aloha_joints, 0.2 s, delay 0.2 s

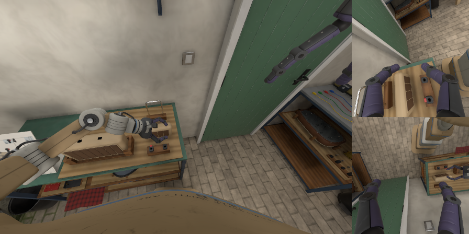R joints 163 22 -130 99 -84 63 55, 312 -264 1446, 0 0 -100, 0 100 0, 126, tips 0 -74 146, 0 74 147. L joints 34 34 -47 107 -55 -25 117, 396 67 1076, 31 -67 -68, -93 -5 -37, 48, tips 0 32 146, 0 -32 146. Torso joints 725. Base. Head 2 52. Camera 89 3 1587, 61 2 -79, 3 -100 0
[0.588, 0.587, -0.818, 1.873, -0.961, -0.428, 2.037, 0.38, 0.000, 0.032, 0.146, 0.000, -0.032, 0.146, 2.850, 0.393, -2.268, 1.734, -1.461, 1.093, 0.965, 1.00, 0.000, -0.074, 0.146, 0.000, 0.074, 0.147, 0.725, 0.000, 0.000, 0.000, 0.034, 0.908]

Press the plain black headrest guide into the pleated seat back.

[0.564, 0.483, -0.872, 1.501, -0.929, -0.368, 1.969, 0.38, 0.000, 0.033, 0.146, 0.000, -0.032, 0.146, 2.850, 0.392, -2.269, 1.734, -1.462, 1.093, 0.964, 1.00, 0.000, -0.074, 0.146, 0.000, 0.074, 0.147, 0.725, 0.000, 0.000, 0.000, 0.031, 0.906]
